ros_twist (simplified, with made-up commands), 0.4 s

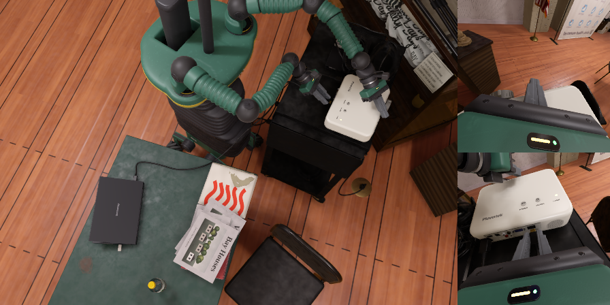R 583 145 382, 77 12 -63, 14 -99 -1, 19. L 832 197 427, 79 -26 -55, -31 -95 0, 0. Base. Camera 707 -763 1819, -22 29 -93, 81 58 -1

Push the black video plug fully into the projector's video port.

right_twist: {linear: {x: 0.028, y: 0.003, z: 0.003}, angular: {x: 0.01, y: -0.01, z: 0.00}}
right_gripper: {position: 0.000}
left_twist: {linear: {x: -0.004, y: 0.001, z: -0.005}, angular: {x: 0.00, y: 0.00, z: 0.00}}
left_gripper: {position: 0.000}
cmd_vel: {linear: {x: 0.000, y: 0.000}, angular: {z: 0.000}}
